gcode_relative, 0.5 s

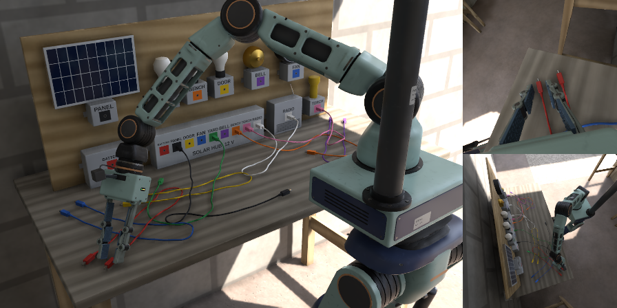R 330 546 29, -28 45 -85, 85 52 -1, 32. Base. Camera -566 803 684, 75 -50 -43, -56 -83 -3

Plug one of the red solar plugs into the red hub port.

G91 G1 X-0.2 Y-0.1 Z-0.5 A0.0 B0.0 C0.0 S0.0
